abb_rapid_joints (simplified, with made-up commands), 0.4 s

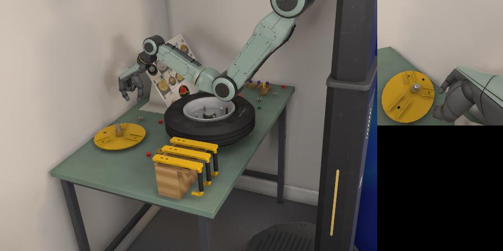R joints 3 30 88 5 -82 -7, 753 5 911, -1 0 -100, 100 10 -1, 20, tips 20 28 149, 20 83 150, 8 52 89, -13 48 80. Torso joints 635. Base. Camera -289 1327 1647, 45 -76 -47, -88 -47 -8
MoveAbsJ [2.7,29.8,88.1,5.0,-81.5,-7.4], v10, fine, tool0;
g_MoveTo 20.2;
Set_thumb [19.6,28.4,148.8];
Set_index [20.1,83.4,150.1];
Set_middle [7.8,52.2,89.5];
Set_ring [-13.2,48.1,79.7];
Set_torso [634.6];
Set_base [0.0,0.0,0.0];

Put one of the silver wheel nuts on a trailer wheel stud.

MoveAbsJ [9.0,31.1,73.6,10.6,-69.2,-16.9], v300, fine, tool0;
g_MoveTo 10.9;
Set_thumb [19.8,32.7,148.1];
Set_index [20.5,77.0,149.2];
Set_middle [7.9,52.2,89.6];
Set_ring [-13.2,48.3,79.9];
